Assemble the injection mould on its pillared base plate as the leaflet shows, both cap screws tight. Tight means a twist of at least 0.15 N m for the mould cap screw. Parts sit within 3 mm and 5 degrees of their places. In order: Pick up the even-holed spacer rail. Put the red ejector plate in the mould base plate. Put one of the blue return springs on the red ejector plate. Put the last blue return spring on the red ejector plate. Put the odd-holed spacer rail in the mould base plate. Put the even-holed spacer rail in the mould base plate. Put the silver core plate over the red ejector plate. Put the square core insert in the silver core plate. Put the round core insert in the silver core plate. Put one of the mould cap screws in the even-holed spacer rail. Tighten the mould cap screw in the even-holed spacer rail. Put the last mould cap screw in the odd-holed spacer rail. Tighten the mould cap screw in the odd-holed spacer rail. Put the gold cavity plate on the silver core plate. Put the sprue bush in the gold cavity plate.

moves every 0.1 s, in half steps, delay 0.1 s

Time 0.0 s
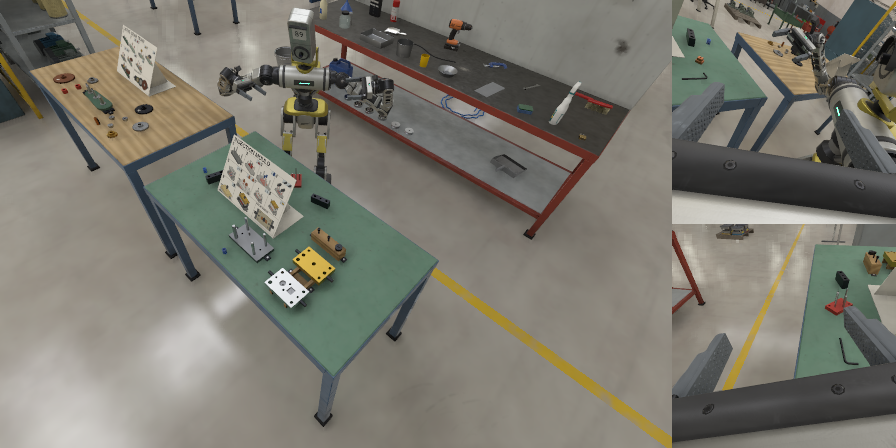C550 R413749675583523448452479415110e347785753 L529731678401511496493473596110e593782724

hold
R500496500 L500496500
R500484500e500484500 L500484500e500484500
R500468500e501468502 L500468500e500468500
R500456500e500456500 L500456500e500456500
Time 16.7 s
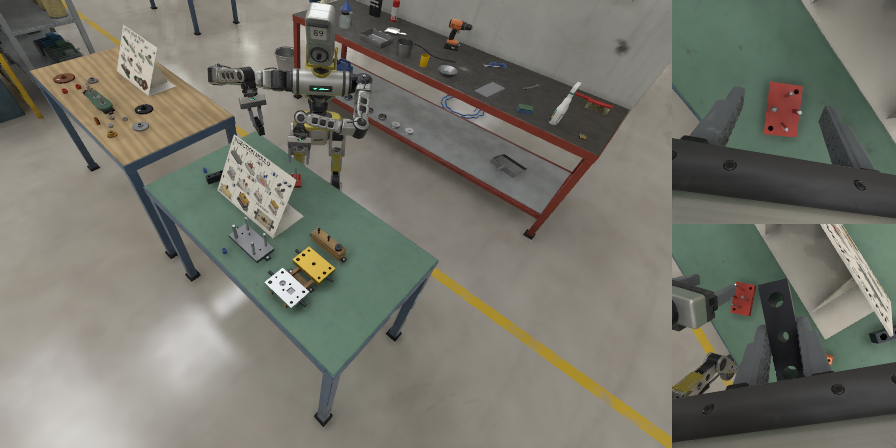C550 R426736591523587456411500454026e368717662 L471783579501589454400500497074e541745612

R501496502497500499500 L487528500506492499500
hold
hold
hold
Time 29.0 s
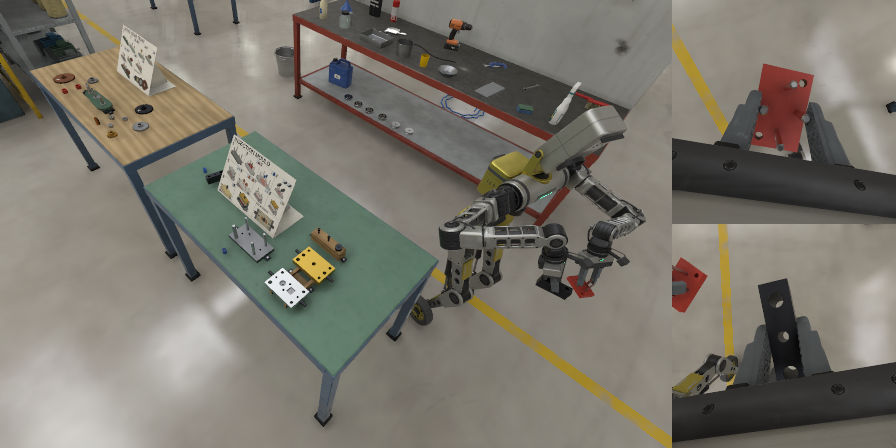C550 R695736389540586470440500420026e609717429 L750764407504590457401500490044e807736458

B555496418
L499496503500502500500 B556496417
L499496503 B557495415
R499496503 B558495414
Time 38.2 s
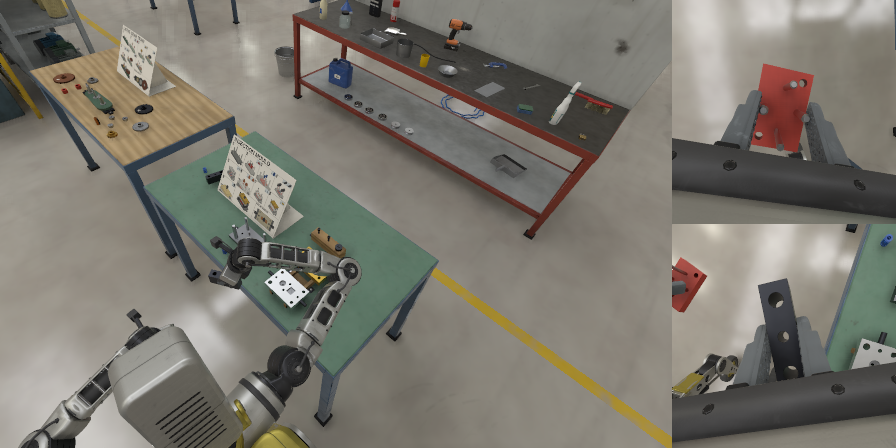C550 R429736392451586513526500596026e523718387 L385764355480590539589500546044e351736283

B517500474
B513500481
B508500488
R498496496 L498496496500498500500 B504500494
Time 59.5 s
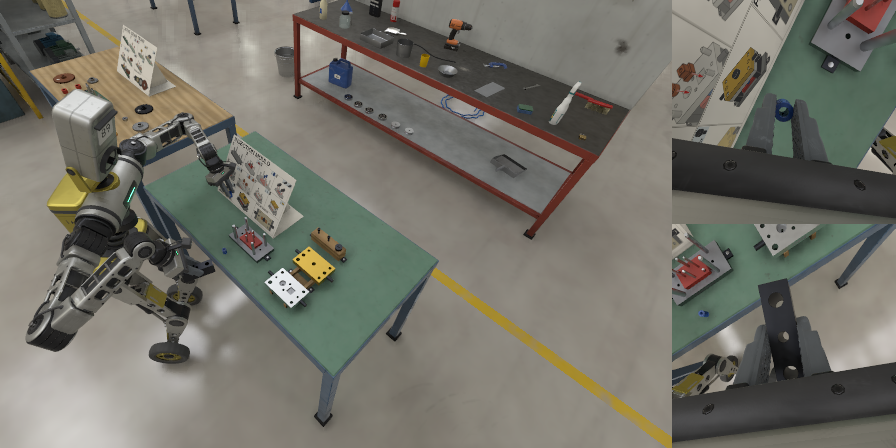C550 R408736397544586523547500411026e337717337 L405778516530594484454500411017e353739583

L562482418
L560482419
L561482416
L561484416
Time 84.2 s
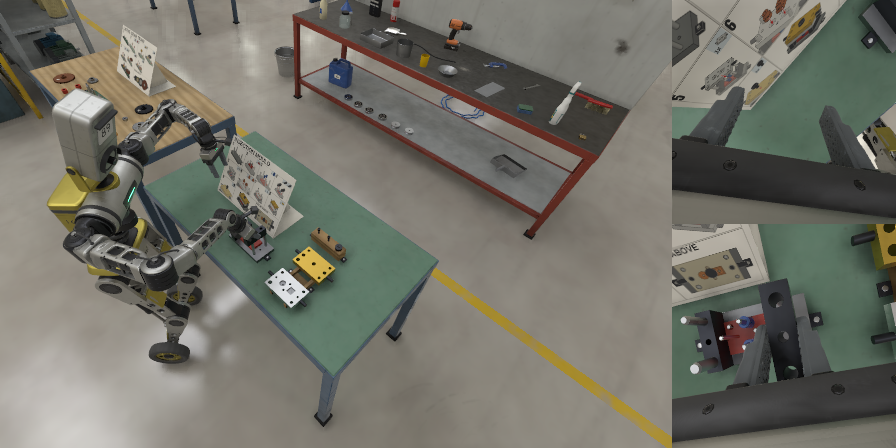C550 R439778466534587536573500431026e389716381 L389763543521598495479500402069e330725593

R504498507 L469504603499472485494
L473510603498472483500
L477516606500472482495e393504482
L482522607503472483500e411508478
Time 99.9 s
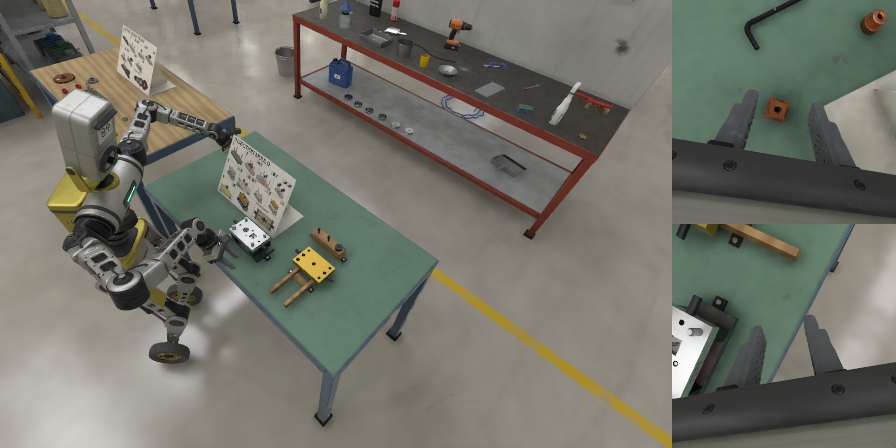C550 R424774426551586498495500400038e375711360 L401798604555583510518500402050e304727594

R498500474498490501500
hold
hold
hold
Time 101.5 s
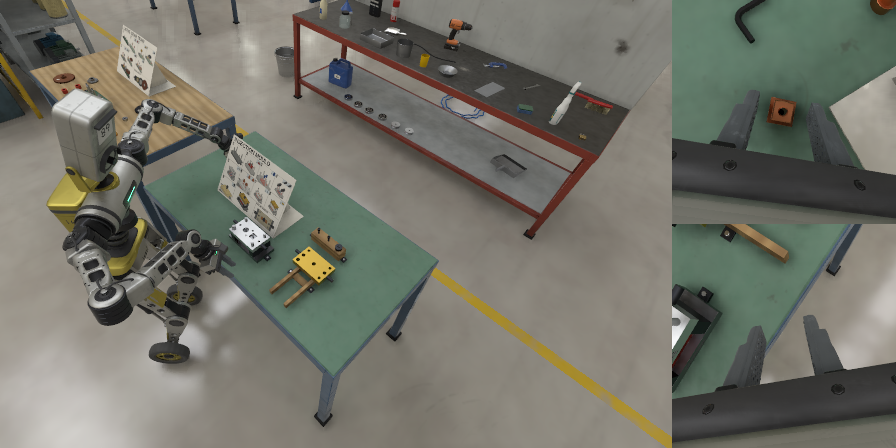C550 R424774420550587502505500400038e368713353 L402806605556583506510501400020e307728594

hold
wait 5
L503500501
hold
hold
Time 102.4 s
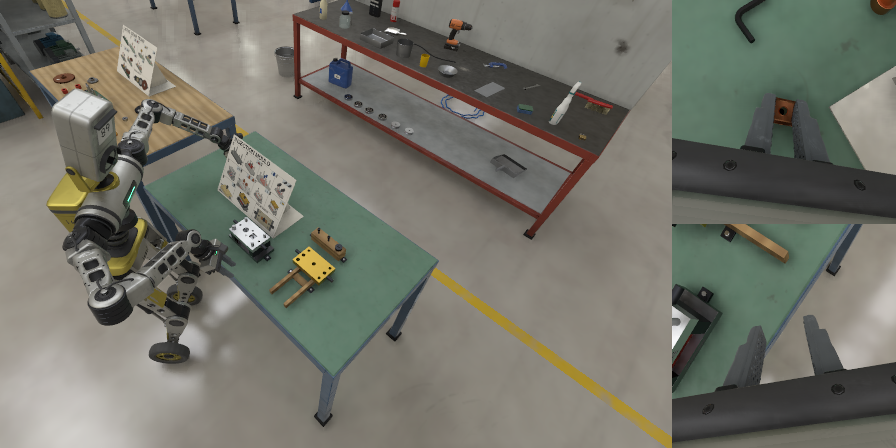C550 R424774420550587502505500400038e368713353 L402806605556583506510501400018e308728594

hold
L498474501
L498444501
L500420500
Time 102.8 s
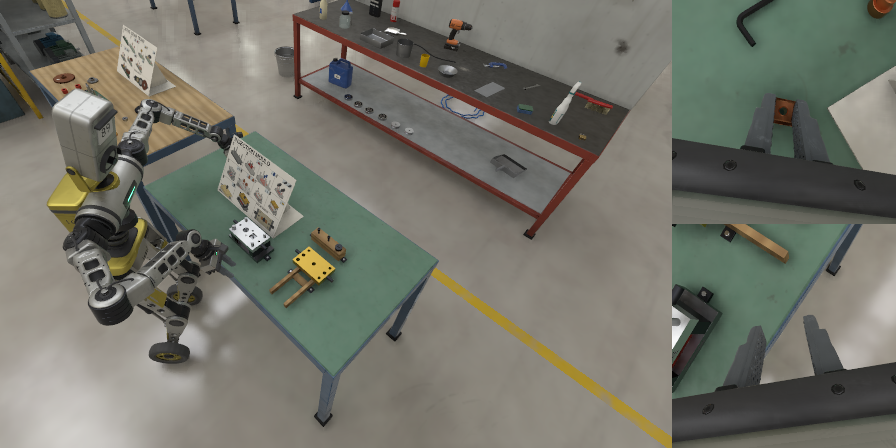C550 R424774420550587502505500400038e368713353 L402803606556583506510501400018e307727594

L502412499
L502408499e479502497
L500408500e483506497
L500408500e489504496
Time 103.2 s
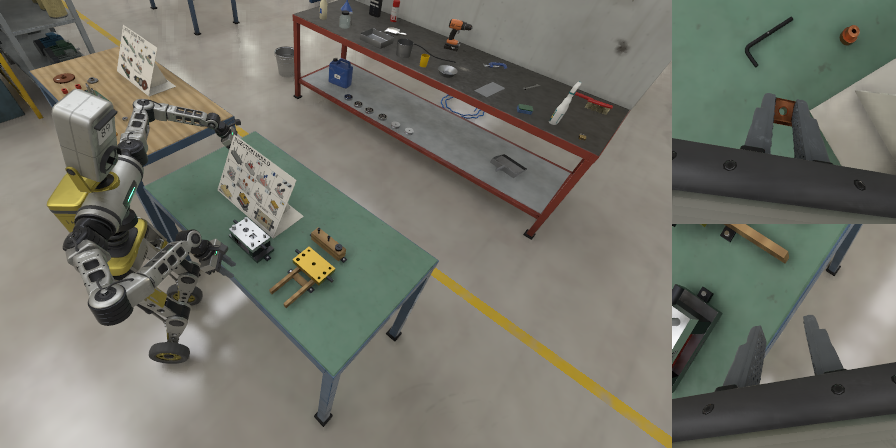C550 R424774420550587502505500400038e368713353 L402784605556583506510501400018e301727593

L502408499e497502499
L502408499e504502500
L500408500
L500408500
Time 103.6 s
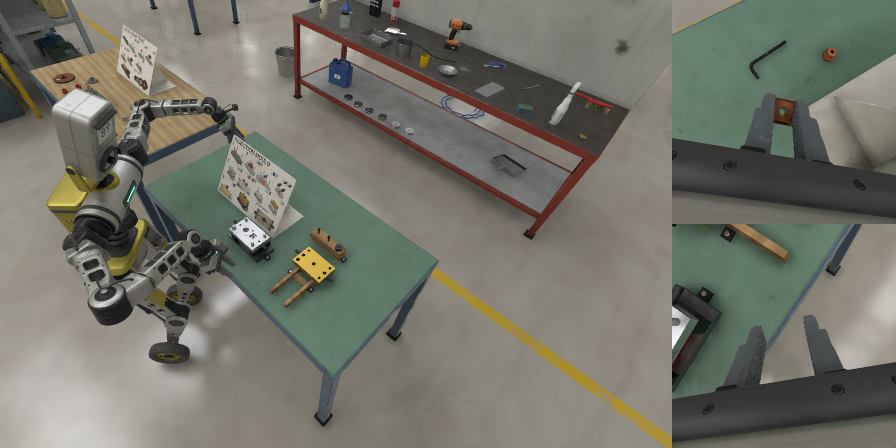C550 R424774420550587502505500400038e368712353 L402764605556583506510501400018e300727593

L502410499
L504410498
L503410492
L505414475500504500500
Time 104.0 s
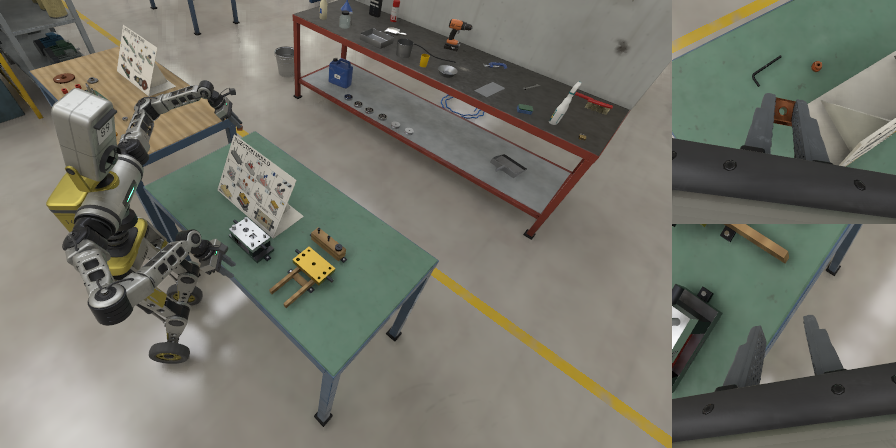C550 R424774420550587502505500400038e368712353 L402742605556583506509501400018e306726594

L512424456500508500500
L520448428500512500500
L524472405500516500500
L528492394500518500500
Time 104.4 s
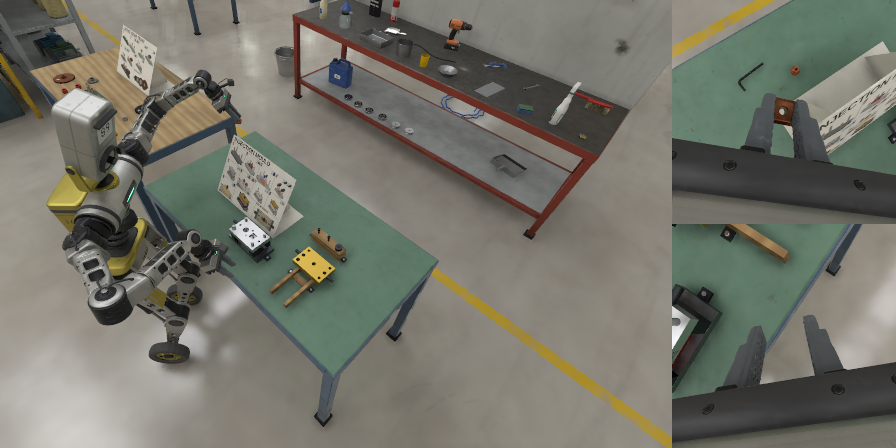C550 R424774420550587502505500400038e368712353 L405731593556583502503501400018e312724595

L529506392500520500500
L528514390498520501500
L526514391498518501500
L526512391499518498500
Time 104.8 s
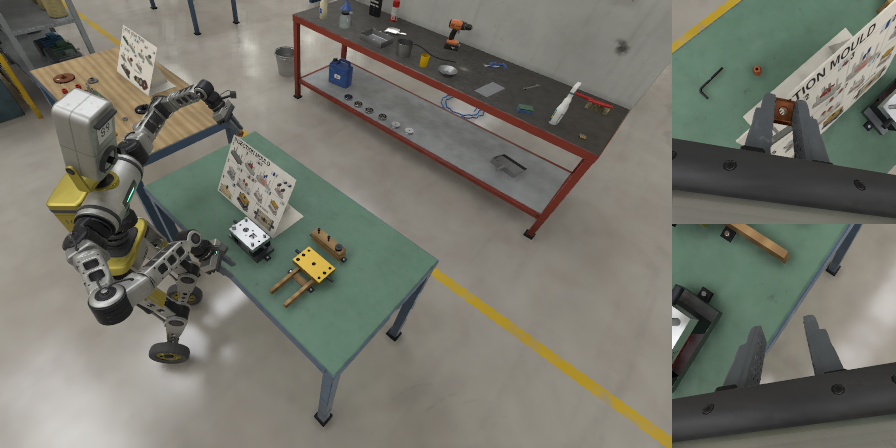C550 R424774420550587502505500400038e368712353 L411732567555583493487500401018e323723594

L526512391499520498500e549488491
L526514391500520500500e555482488
L526516391500518500500
L525520394500518500500
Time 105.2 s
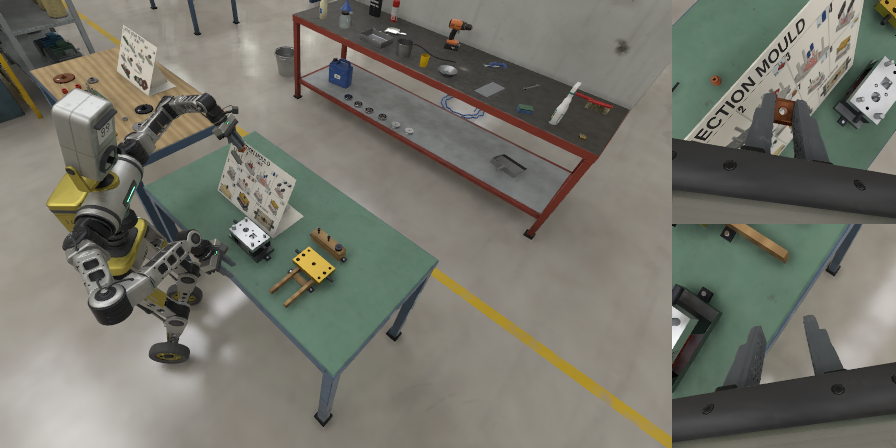C550 R424774420550587502505500400038e368713353 L417735543554583486474501404018e335720592

L523524394500520500500
L523528394498520501500
L524532396498520501500
L525536398499518498500
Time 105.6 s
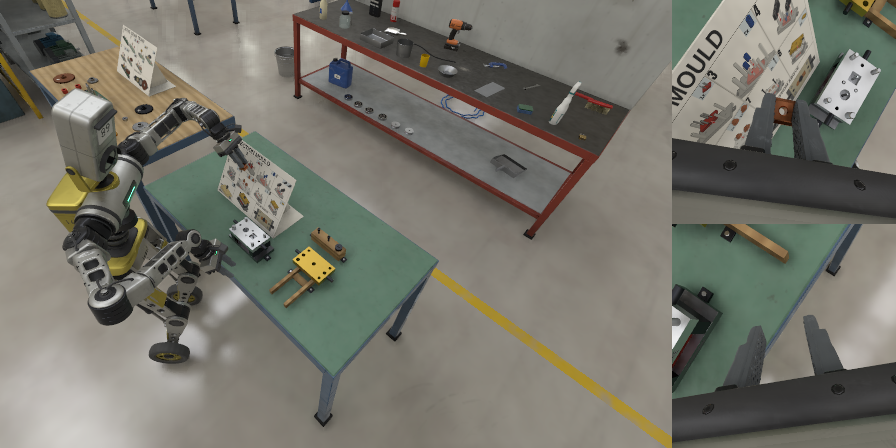C550 R424774420550587502505500400038e368713353 L422741521551583478460500408018e350719585

L525540398499518498500
L524544401500520500500
L523550403500520500500e563510451
L521552404499518498500e557510449
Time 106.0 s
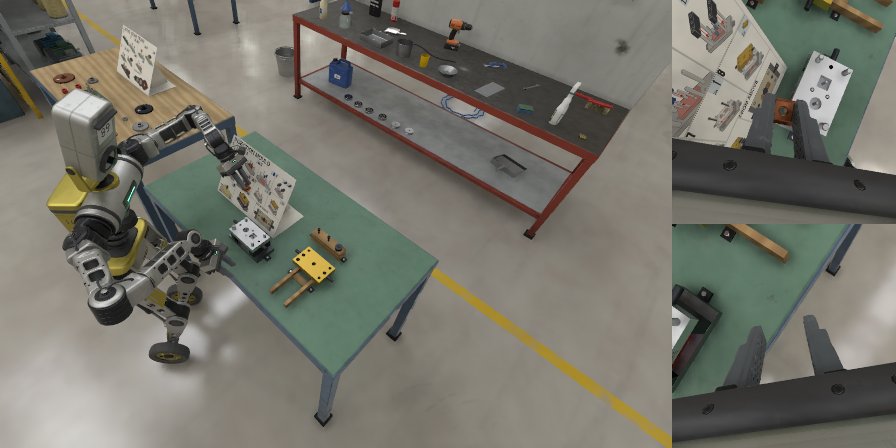C550 R424774420550587502505500400038e368713353 L427750502548583472449500414018e362720578

L520556407499518498500
L521560411500520500500
L519566417500518500500
L515578432499514498500
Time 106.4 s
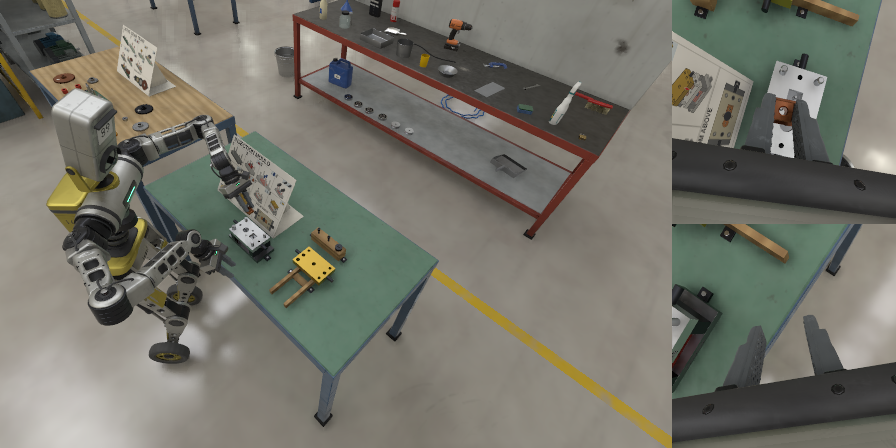C550 R424774420550587502505500400038e368712353 L431762482543583465437500422018e374724566

L512586452499510498500
L506578477
L502560495500502500500
L499532503
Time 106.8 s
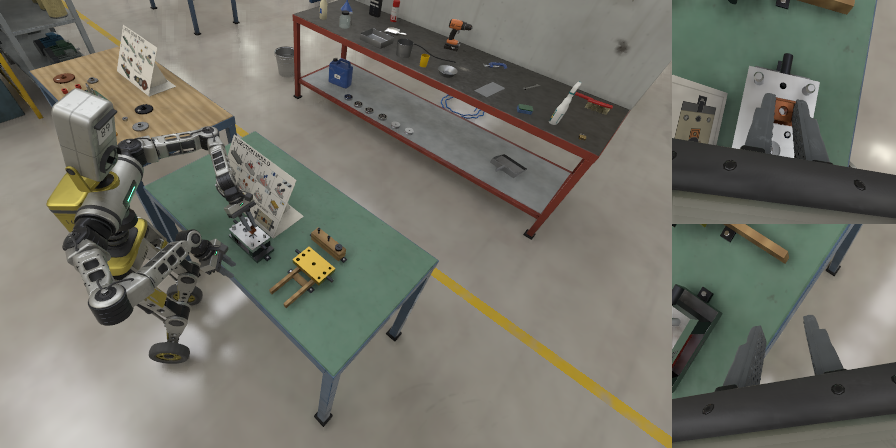C550 R424774420550587502505500400038e368712353 L433780473541583462432500426018e379734558

L501510502
hold
hold
L498506501
L497514499
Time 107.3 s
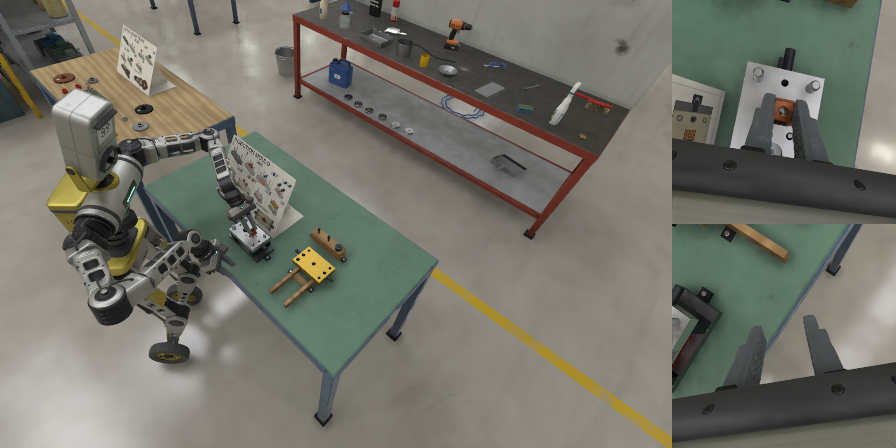C550 R424774420550587502505500400038e368712353 L433782473541583462432500426018e379735558

L497518499
L498516501
L500522500
L500526500e498508501
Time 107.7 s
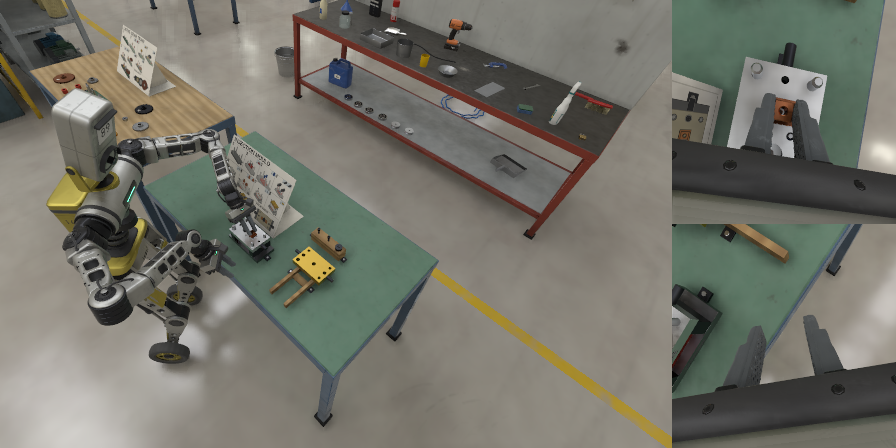C550 R424774420550587502505500400038e368712353 L433785473541583463432500426018e378737558

L500522500e501504497
L500522500
L502516499
hold
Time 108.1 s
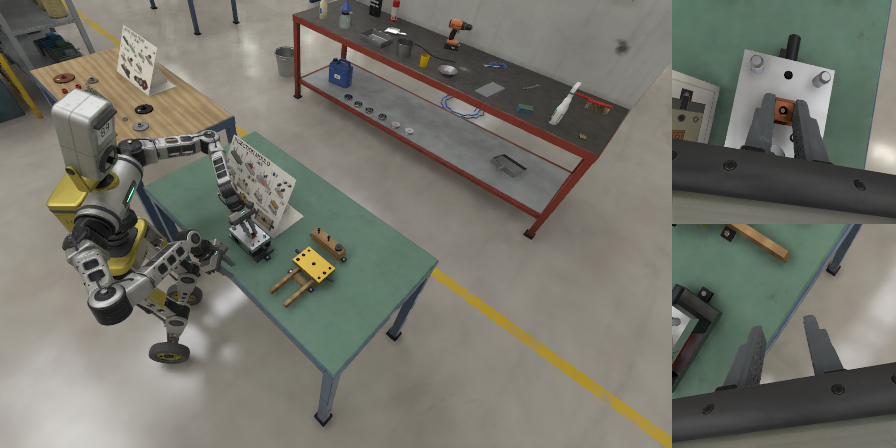C550 R424774420550587502505500400038e368713353 L433790473541583462432500426018e378738558

hold
hold
L500502500500500500510
hold
hold
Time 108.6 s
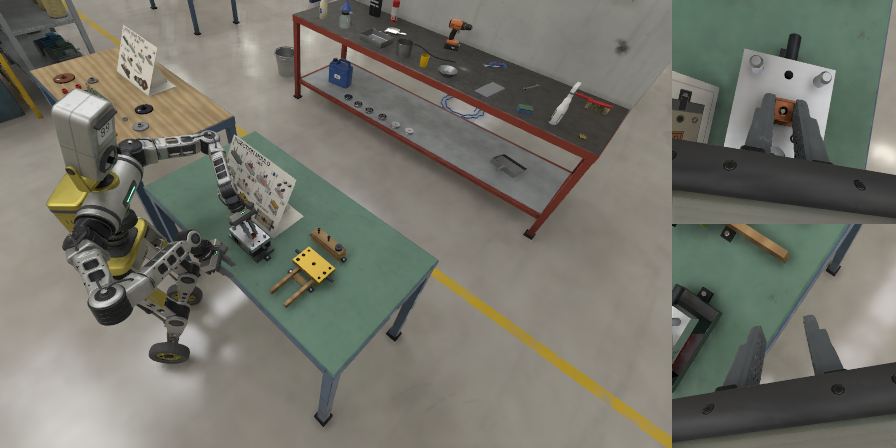C550 R424774420550587502505500400038e368713353 L433790473542583462432501426023e378738558

hold
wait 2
L500472500
L498444501
L500424509
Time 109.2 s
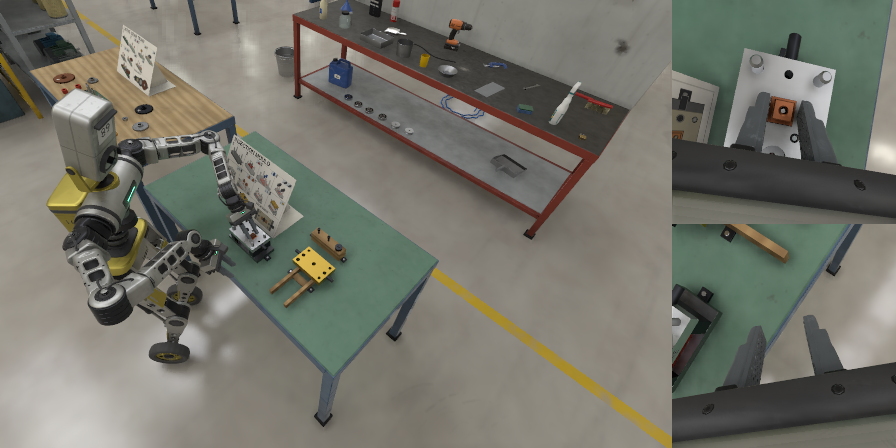C550 R424774420550587502505500400038e368713353 L433788473541583462432500426028e378737558

L501420520498500501503
L505420545
L505424569499500498500
L506434584
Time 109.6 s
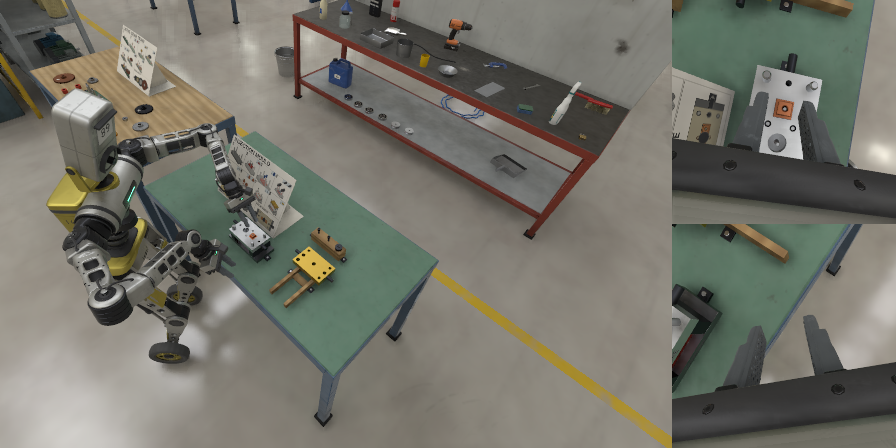C550 R424774420550587502505500400038e368713353 L433771478542583462432500426031e376730563

Re500498500 L505442591499500498503e452476555
L507446595496500497500e448480553
L507446595e446482549
L507448595499500498500
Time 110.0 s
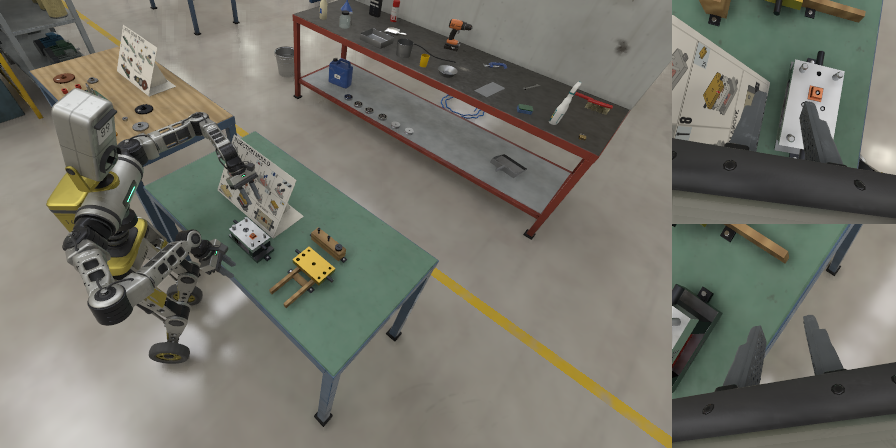C550 R424774420550587502505500400038e368712353 L434758497543581461432500426034e366725574

L507446595499500498504
L507446595497500499500
L505446596496500497500
L505446596
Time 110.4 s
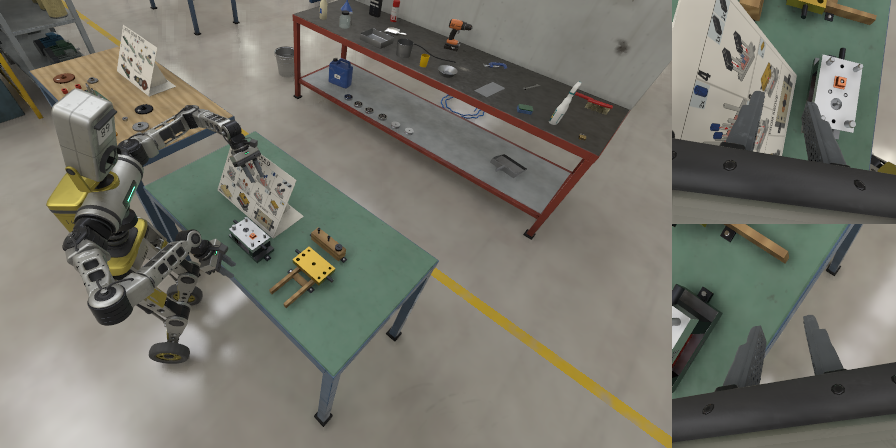C550 R424774420550587502505500400038e368712353 L436746517544580459432500426038e357723582

L506448597499500498504
L508452597499500498500
L507460599499500498500
L507470604498500496500
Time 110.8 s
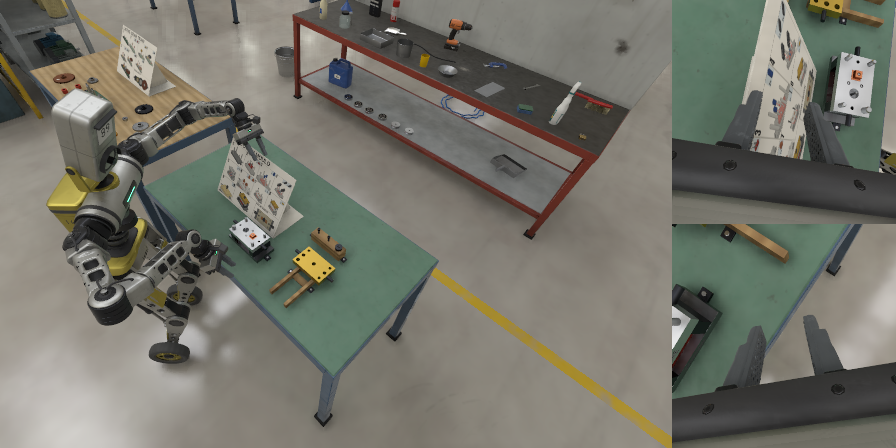C550 R424774420550587502505500400038e368712353 L437734541546578458432500427042e350721586

L507478608498500496505
L507490608
L509500607497500499500
L508516606496500497500
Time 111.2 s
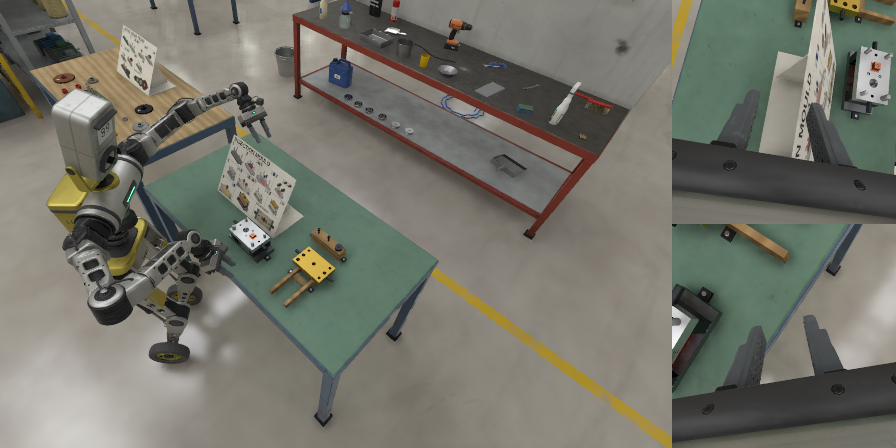C550 R424774420550587502505500400038e368712353 L439730561547577456432500427047e348720587

L507534599498498496503
L505560578
L505586551499500498500e489520505
L504602525498500496500
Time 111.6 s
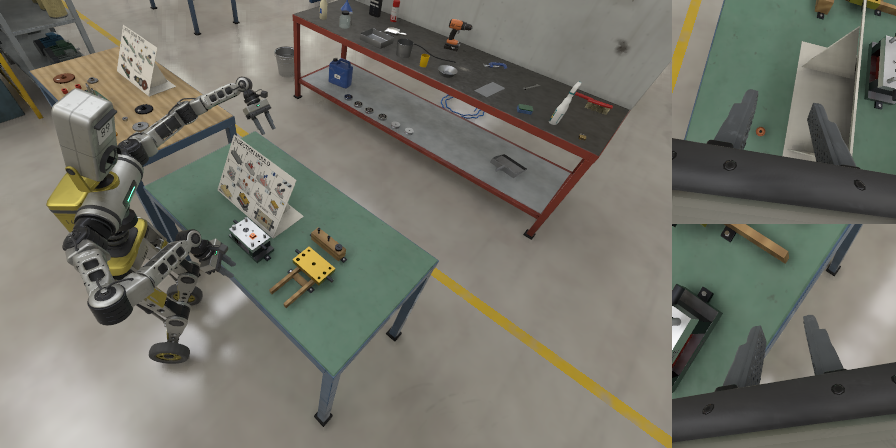C550 R424774420550587502505500400038e368712353 L440737581548575455432500427050e349722586

L501608511
L500610500498500496500
L500608500
L500608500497500499500
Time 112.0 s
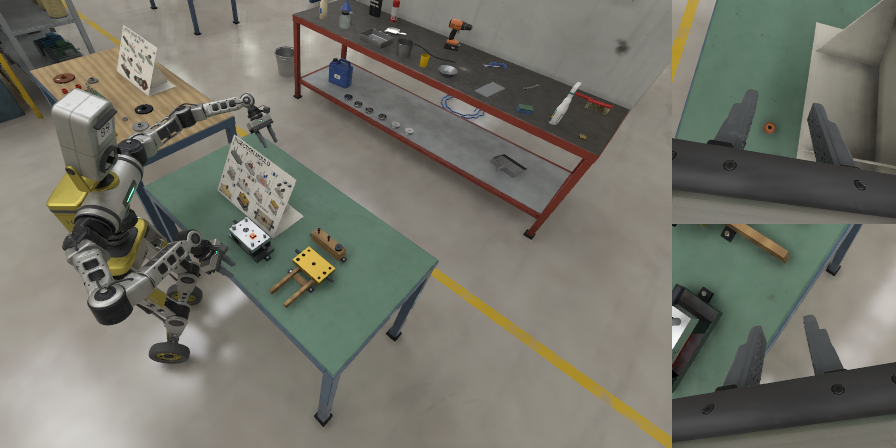C550 R424774420550587502505500400038e368712353 L441760585550573454432500427050e345729588

L500610500496500497500
L499610498
L500606500499500498500
L502588499499500498500
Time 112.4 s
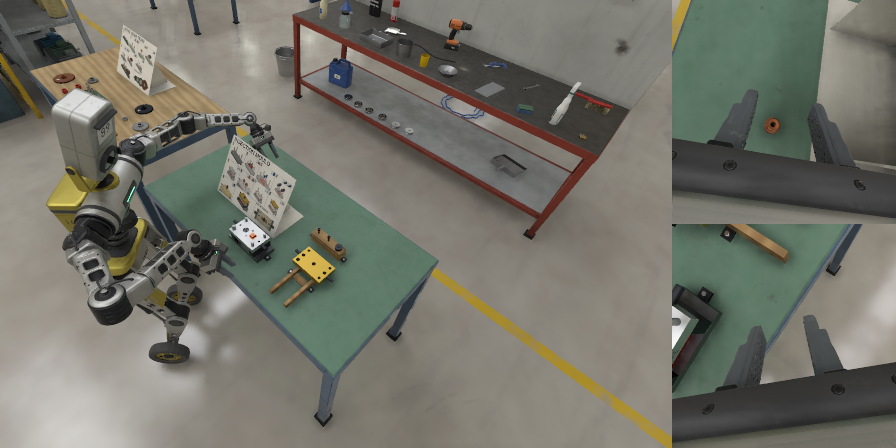C550 R424774420550587502505500400038e368712353 L440783585551572452432500427050e344737588

L500564500
L500532500
L500510500
hold
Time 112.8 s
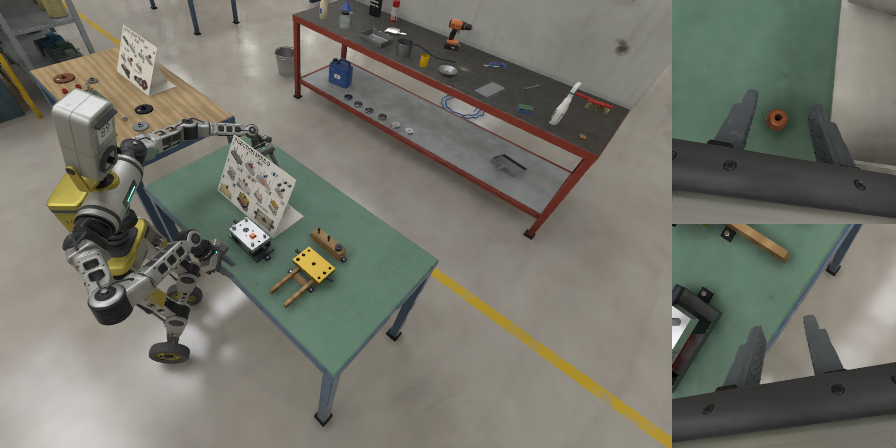C550 R424774420550587502505500400038e368712353 L441798585552571452432500427050e346743586

L500500500
L500502500
L499516503
L499532503
L501538502
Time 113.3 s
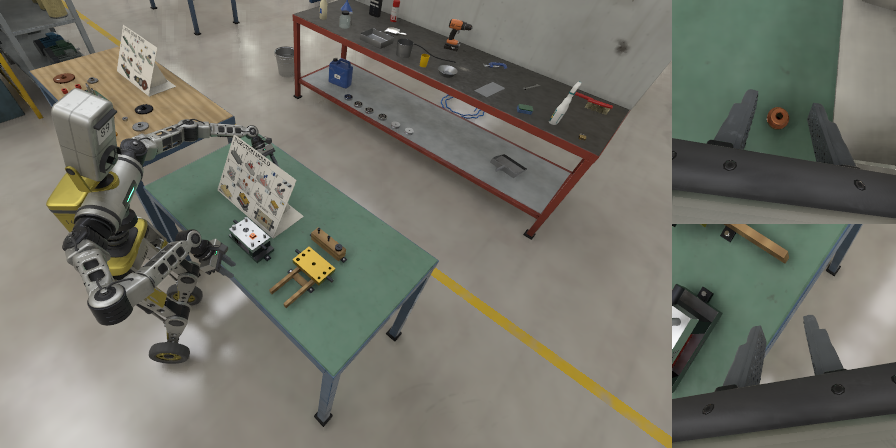C550 R424774420550587502505500400038e368712353 L440800585552571452432500427050e347744585

L500534500
L500520500
hold
hold
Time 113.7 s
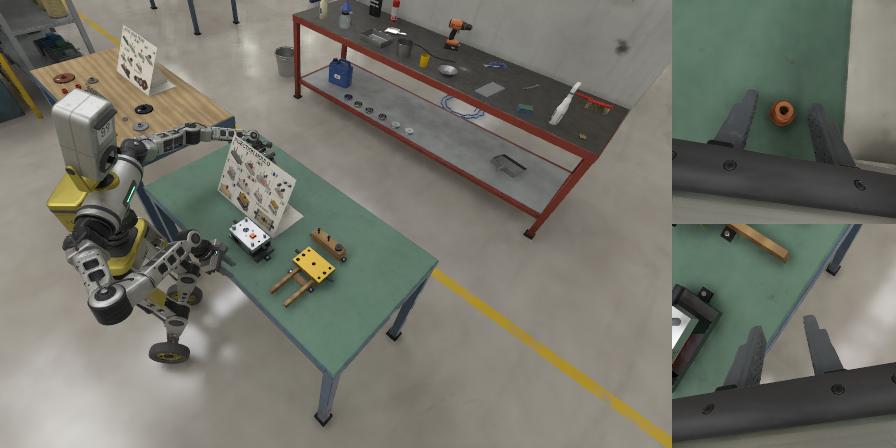C550 R424774420550587502505500400038e368712353 L441806585552571452432500427050e349747583

L498500501500498500460
L498500501500498500460
L500500500500500500467
hold
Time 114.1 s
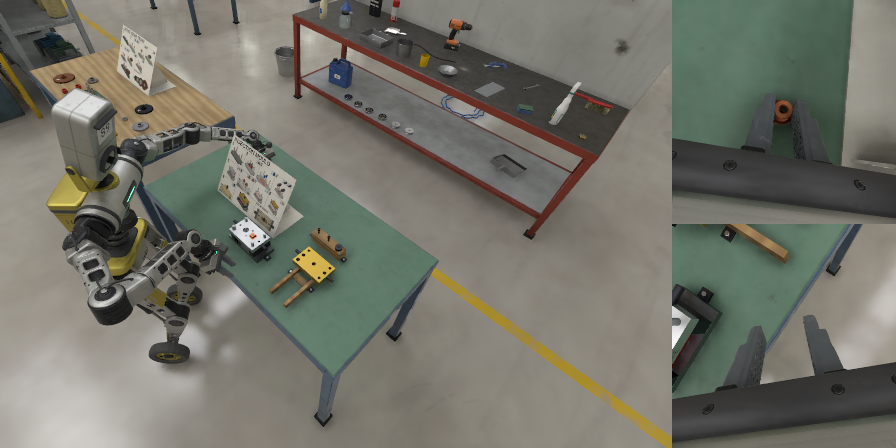C550 R424774420550587502505500400038e368712353 L440806585552571452432500426018e348747584

hold
hold
L500472500
L500444500
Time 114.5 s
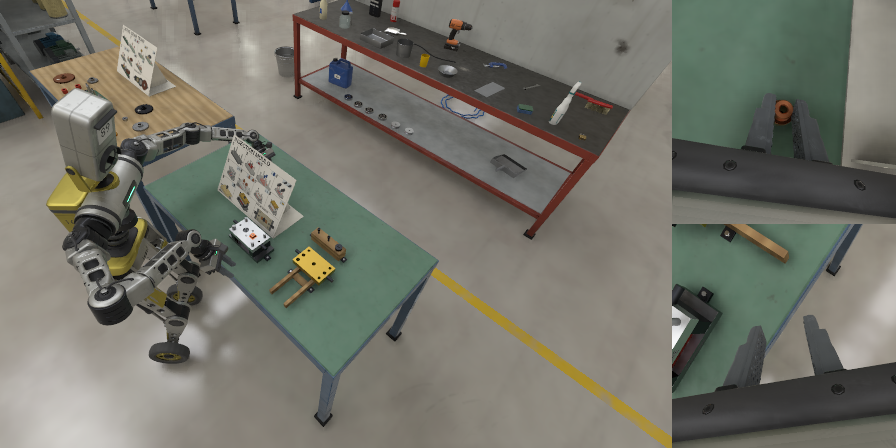C550 R424774420550587502505500400038e368712353 L441806585552571452432500427018e348747584

L498422501
L500412500
L500406500
L500406500
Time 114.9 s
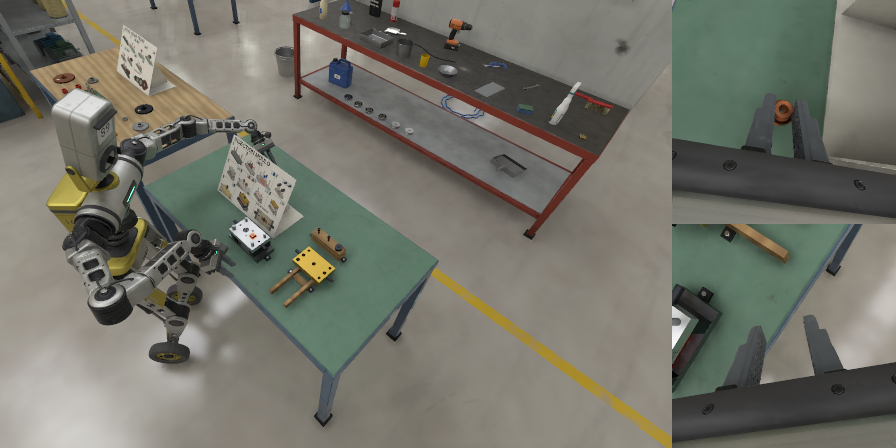C550 R424774420550587502505500400038e368712353 L441788585552571452432500426018e345741587

L499406498
L500406496
L499408489e498466505
L497408481
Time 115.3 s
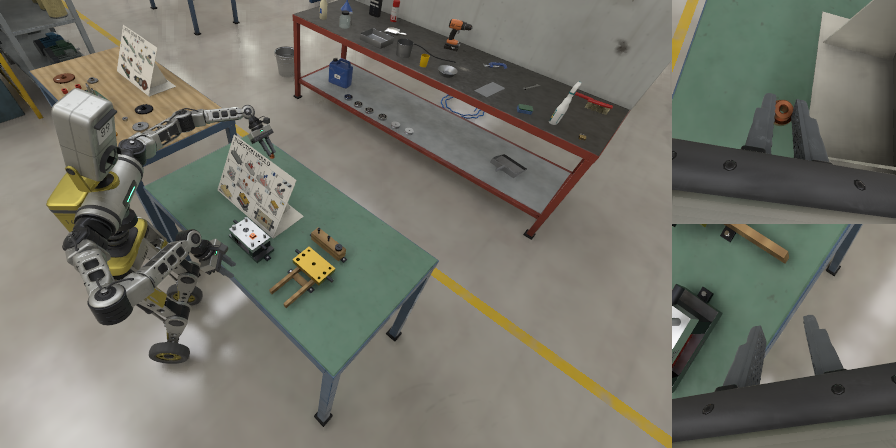C550 R424774420550587502505500400038e368712353 L440766584552571452432500426018e343732589

L494408465
L493408450
L490412436
L489418425
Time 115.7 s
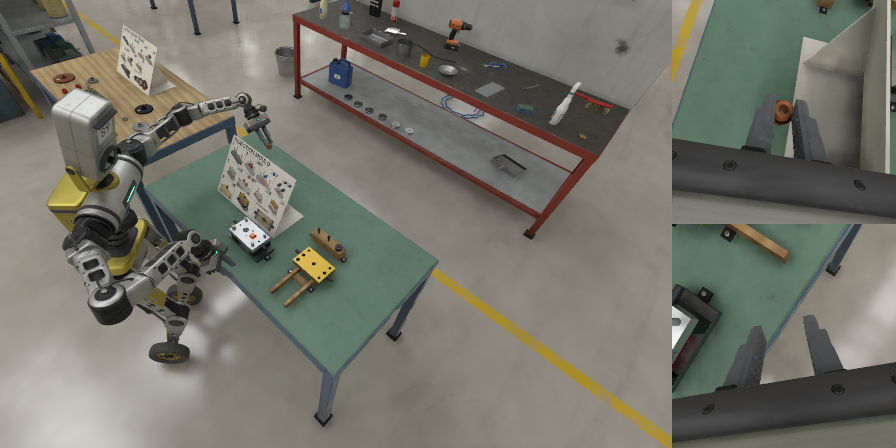C550 R424774420550587502505500400038e368712353 L439746574552571453432500426018e341727590

L487428417
L486440409
L484456401
L486472395
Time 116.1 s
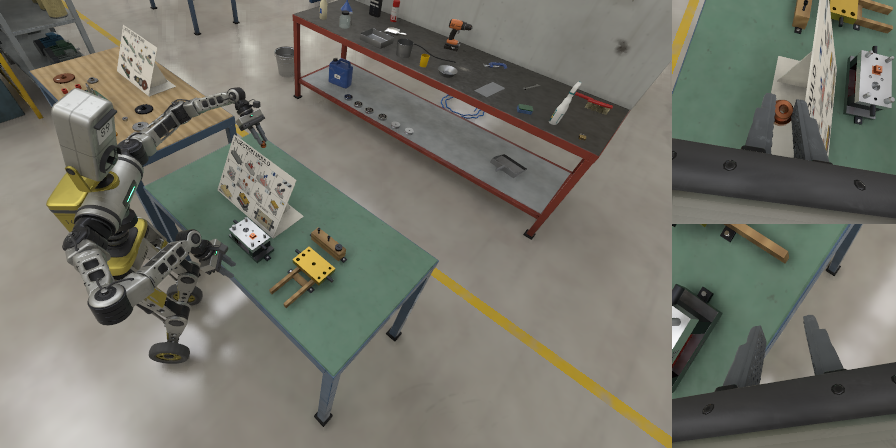C550 R424774420550587502505500400038e368712354 L436734558552571453432500426018e341724590

L484492392e507492496
L484510392e505492497
L483526394e513504496
L483538399e517510494
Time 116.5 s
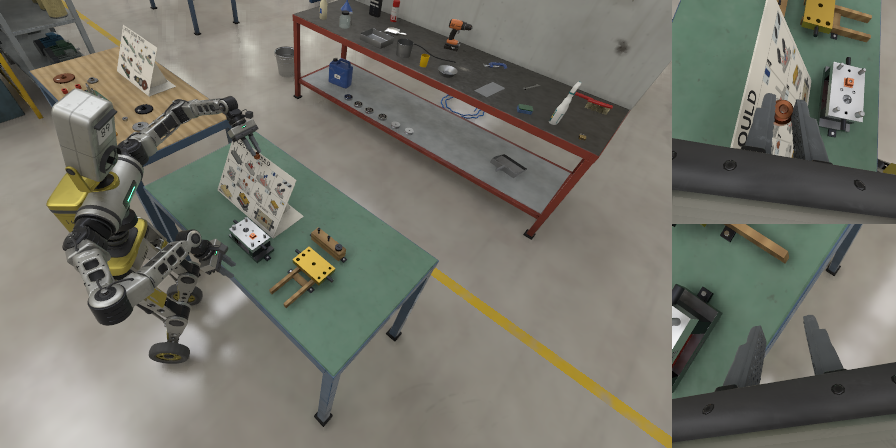C550 R424774420550587502505500400038e368712354 L433734535552571453432501426018e343723589

L485548403e519508493
L486552404
L486554404
L484556405
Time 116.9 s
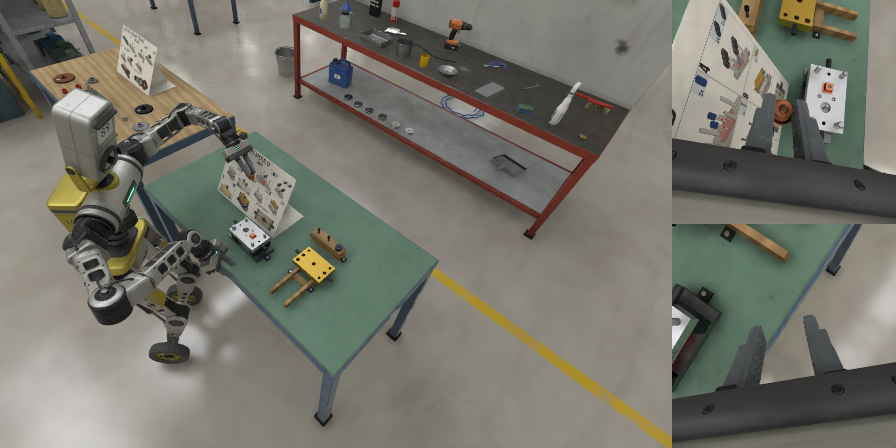C550 R424774420550587502505500400038e368712354 L429744513552571452432500426018e348724587

L484556405
L485556407
L486564413
L487574421
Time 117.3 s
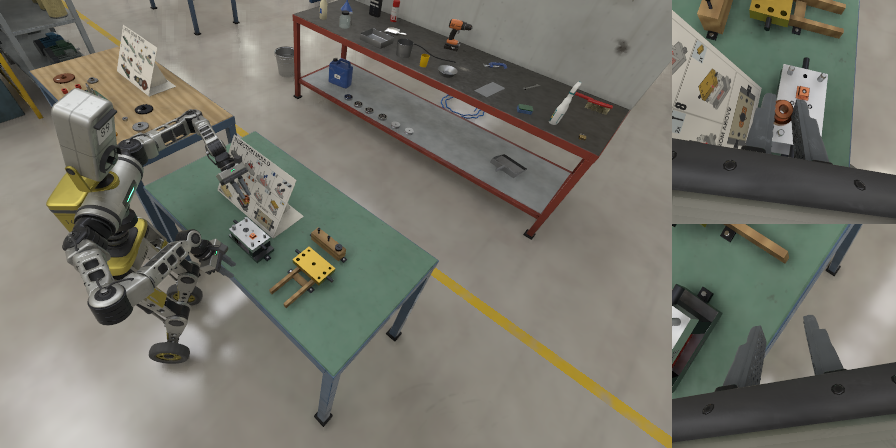C550 R424774420550587502505500400038e368712354 L426759491552571452432500426018e361729579

L490586440e532538470
L493594459e521538476
L496582479
L499560494
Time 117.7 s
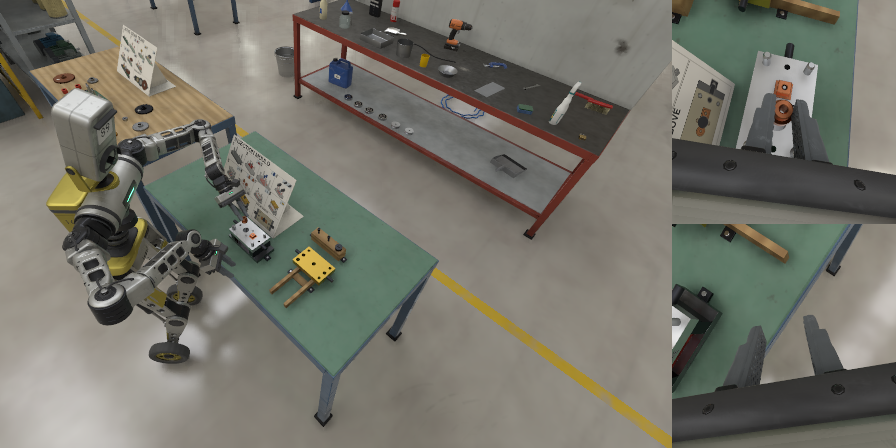C550 R424774420550587502505500400038e368712354 L424775481552571452432500427018e366735574

L500532500
L498510501
hold
hold
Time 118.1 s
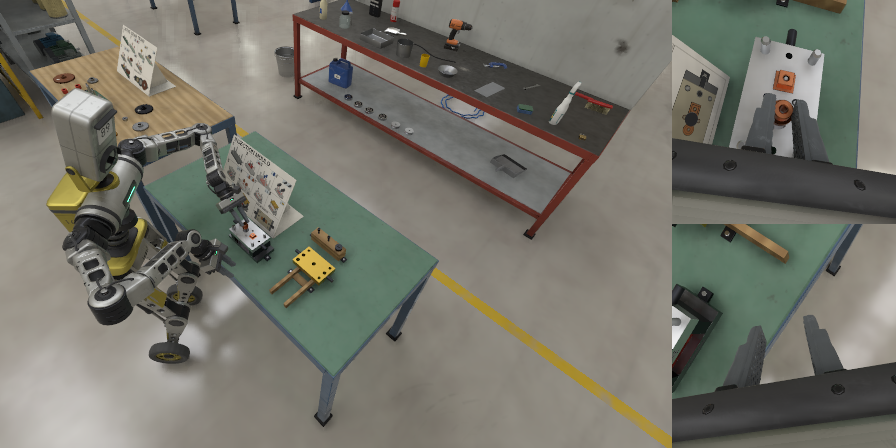C550 R424774420550587502505500400038e368712354 L424781481552571452432500427018e366740573

L500500500
L500500500
L500504500
L498510501499500498500
L498516501
L498516501
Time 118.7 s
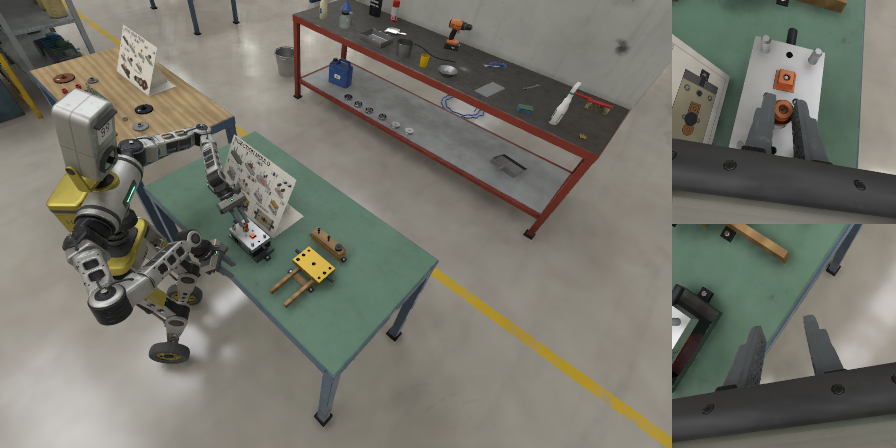C550 R424774420550587502505500400038e368712353 L424783481552570452432500426018e365741573

L500520500
L500526500
L500526500
L500518500
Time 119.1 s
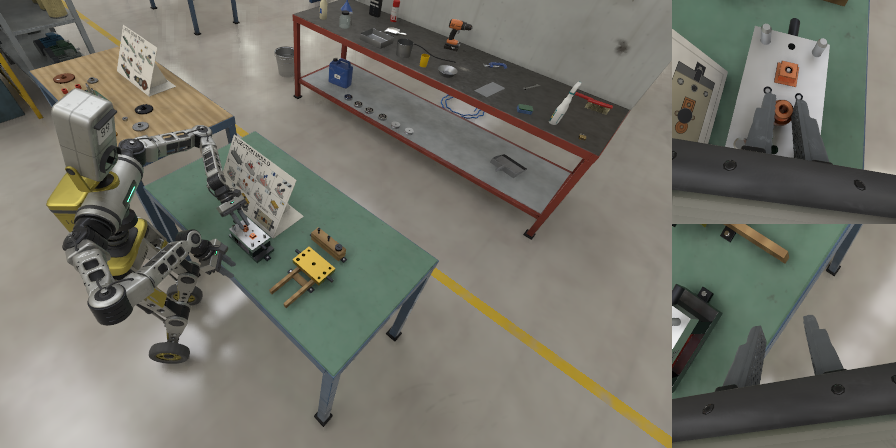C550 R424774420550587502505500400038e368712353 L424787481552570452432500427018e365743573

L500510500
hold
hold
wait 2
L500502500500500500510
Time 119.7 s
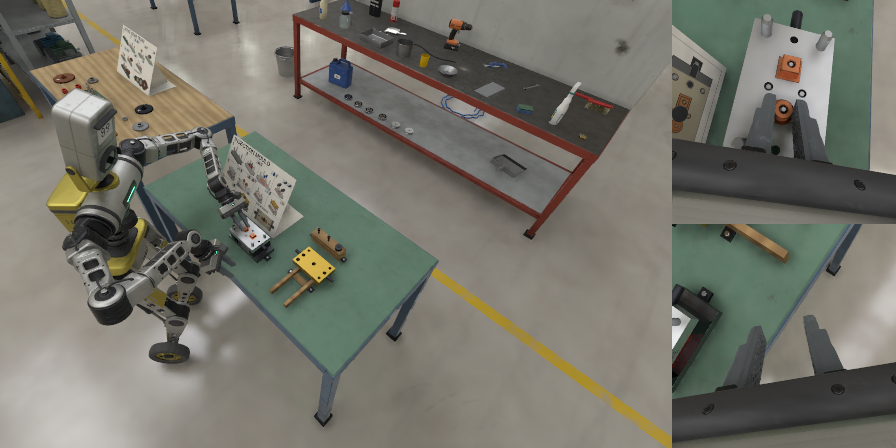C550 R424774420550587502505500400038e368712353 L424789481553570452432500427018e365744573

hold
hold
hold
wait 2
L500474500
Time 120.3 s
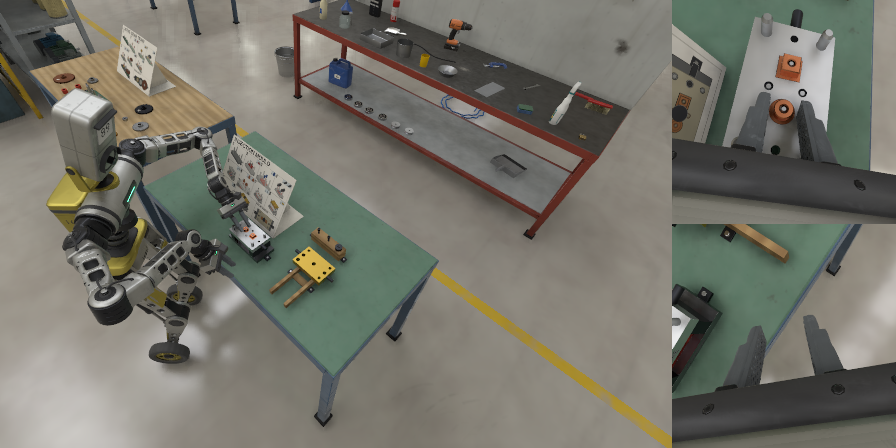C550 R424774420550587502505500400038e368712353 L424790481553570452432500427028e365744573

L500446500
L500420500e507456505
L500408500e510446502
L502398499
